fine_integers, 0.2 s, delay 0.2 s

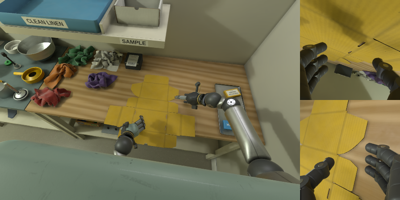R 608 -122 69, 44 52 -73, 29 -85 -43, 54, tips 0 -37 145, 23 35 146, 0 35 146, -23 34 146. L 409 149 49, 73 3 -68, -26 94 -24, 80, tips 0 50 145, 23 -48 147, 0 -48 147, -23 -48 147. Base. Head 8 59. Camera 121 10 814, 51 8 -86, 15 -99 0
60830,-12219,6927,-25131,-2295,-7082,5437,0,-3732,14521,2303,3476,14644,0,3476,14644,-2303,3433,14630,40856,14853,4930,-4326,22806,-1420,7975,0,4977,14494,2303,-4768,14693,0,-4768,14692,-2303,-4769,14692,0,0,0,1469,10276

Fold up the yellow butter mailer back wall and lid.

65001,-12757,6408,-23315,-1875,-7176,5442,0,-3695,14518,2303,3498,14643,0,3498,14643,-2303,3466,14634,35713,12363,2398,-2678,22202,-1281,8052,0,5013,14532,2303,-4803,14692,0,-4804,14692,-2303,-4804,14692,-1,-3,-1,1466,10276
